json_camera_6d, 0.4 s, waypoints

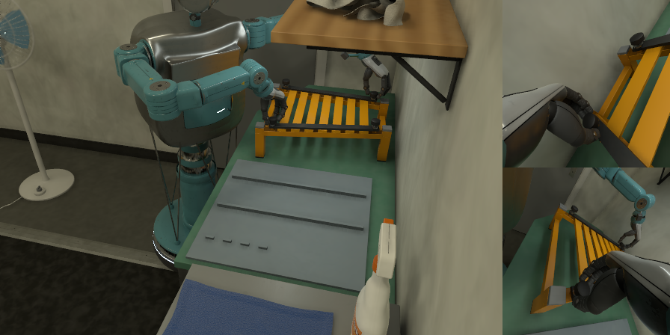R 71 -164 1477, 0 83 56, 73 -39 57, 30, tips 15 24 124, 24 68 125, 6 69 125. L 457 -278 1637, 0 82 57, -83 -32 46, 30, tips 15 -25 124, 24 -70 126, 6 -69 125. Base. Camera 852, -1 -82 -57
{"right": {"position": [0.071, -0.164, 1.477], "rotation": [-0.689, -0.405, 0.602, 0.725, -0.388, 0.569], "gripper": 0.030, "thumb": [0.015, 0.024, 0.124], "index": [0.024, 0.068, 0.125], "middle": [0.006, 0.069, 0.125]}, "left": {"position": [0.457, -0.278, 1.637], "rotation": [-0.565, 0.474, -0.675, -0.825, -0.322, 0.464], "gripper": 0.030, "thumb": [0.015, -0.025, 0.124], "index": [0.024, -0.070, 0.126], "middle": [0.006, -0.069, 0.125]}, "base": [0.000, 0.000, 0.000]}

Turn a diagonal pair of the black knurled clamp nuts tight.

{"right": {"position": [0.072, -0.164, 1.476], "rotation": [-0.855, -0.289, 0.430, 0.518, -0.484, 0.706], "gripper": 0.009, "thumb": [0.015, 0.032, 0.124], "index": [0.024, 0.065, 0.125], "middle": [0.007, 0.065, 0.125]}, "left": {"position": [0.458, -0.278, 1.636], "rotation": [-0.331, 0.534, -0.778, -0.944, -0.179, 0.278], "gripper": 0.009, "thumb": [0.015, -0.028, 0.124], "index": [0.024, -0.065, 0.125], "middle": [0.007, -0.066, 0.125]}, "base": [0.000, 0.000, 0.000]}
